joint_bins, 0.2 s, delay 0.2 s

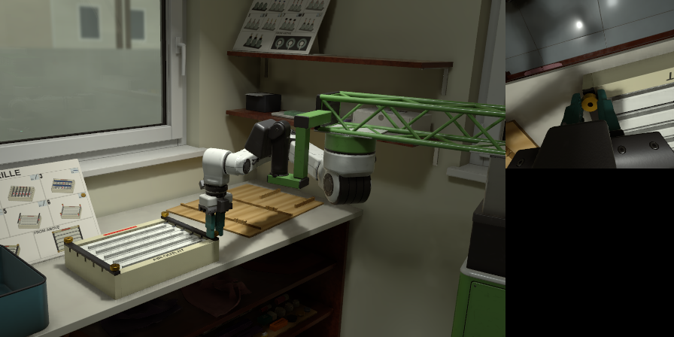R joints 41 95 -86 138 95 -88 -67, 695 129 96, 1 2 -100, 27 96 2, 24. Torso joints 268. Base. Camera -187 1331 678, 51 -82 -25, -84 -54 3

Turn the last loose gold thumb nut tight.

128 130 126 129 127 130 213 52 128 128 128 128
